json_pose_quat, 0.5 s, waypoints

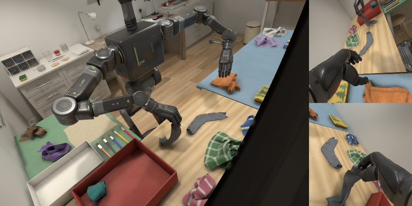R 385 -145 959, 18 13 -97, 78 58 23, 0, tips 16 45 122, 21 60 125, 4 57 124, -13 54 122, -28 56 109. L 346 349 968, 3 -7 -100, -40 91 -7, 60, tips 15 -9 124, 21 -84 125, 4 -84 125, -13 -85 122, -28 -87 109. Base. Camera 843 -561 1619, -63 44 -64, 68 72 -17
{"right": {"position": [0.385, -0.145, 0.959], "rotation": [0.053, 0.448, 0.887, 0.101], "gripper": 0.000, "thumb": [0.016, 0.045, 0.122], "index": [0.021, 0.060, 0.125], "middle": [0.004, 0.057, 0.124], "ring": [-0.013, 0.054, 0.122], "little": [-0.028, 0.056, 0.109]}, "left": {"position": [0.346, 0.349, 0.968], "rotation": [0.007, -0.206, 0.978, -0.036], "gripper": 0.060, "thumb": [0.015, -0.009, 0.124], "index": [0.021, -0.084, 0.125], "middle": [0.004, -0.084, 0.125], "ring": [-0.013, -0.085, 0.122], "little": [-0.028, -0.087, 0.109]}, "base": [0.000, 0.000, 0.000]}

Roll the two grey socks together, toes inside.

{"right": {"position": [0.389, -0.127, 1.048], "rotation": [0.059, 0.401, 0.904, 0.137], "thumb": [0.017, 0.052, 0.119], "index": [0.020, 0.052, 0.123], "middle": [0.004, 0.055, 0.123]}}
